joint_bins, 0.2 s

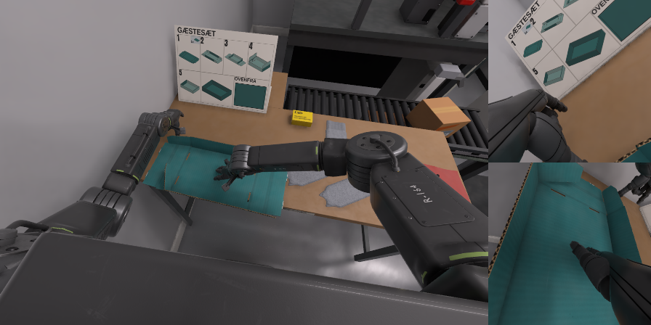R joints 67 4 -111 80 -124 50 -140, 412 89 818, -19 -24 -95, 58 75 -31, 29, tips 48 87 63, 17 125 76, 6 131 83, -25 110 74, -33 102 73. L joints 24 26 -12 67 22 -39 8, 632 348 844, 21 2 -98, -97 -8 -21, 61, tips 13 11 103, 13 -89 104, 5 -37 62, -8 -33 55, -18 -33 50. Torso joints 819. Base. Head 8 59. Camera 119 10 1474, 51 7 -86, 14 -99 0

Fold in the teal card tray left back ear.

128 128 128 128 128 128 128 80 128 128 128 128 128 128 128 128 128 128 128 128 128 128 128 115 133 132 147 130 122 132 193 128 128 128 128 128 128 128 128 128 128 128 128 128 128 128 128 128 128 128 128 128
